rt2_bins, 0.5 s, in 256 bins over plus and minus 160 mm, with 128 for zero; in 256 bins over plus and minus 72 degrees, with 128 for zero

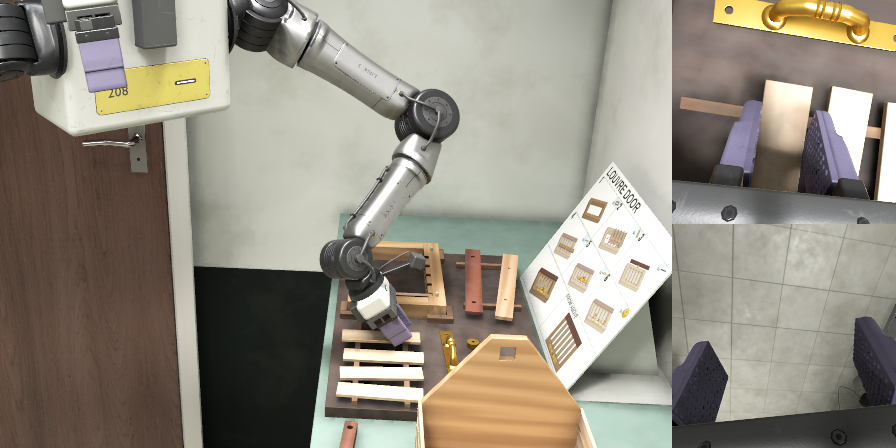R 502 -251 631, 13 6 -99, 93 -36 10, 94. L 393 308 62, 38 45 -81, 77 -64 0, 33. Base. Camera 1348 -591 840, -72 56 -40, 61 79 2

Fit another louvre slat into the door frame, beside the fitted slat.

0 128 128 128 128 128 128 0 104 157 165 114 112 129 251 128 128 128
